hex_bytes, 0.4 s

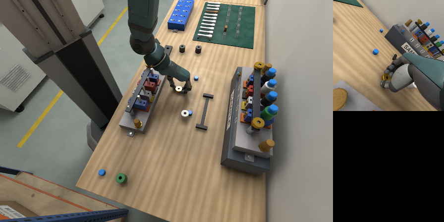R 26 509 404, 0 100 0, 96 0 -28, 20, tips 15 28 124, 21 63 125, 4 63 125. Base. Camera 524, -4 86 50, 100 5 0

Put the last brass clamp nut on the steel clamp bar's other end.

7F47F5791800800800F1B8008008008097F27FF7FE7F17FE800800800
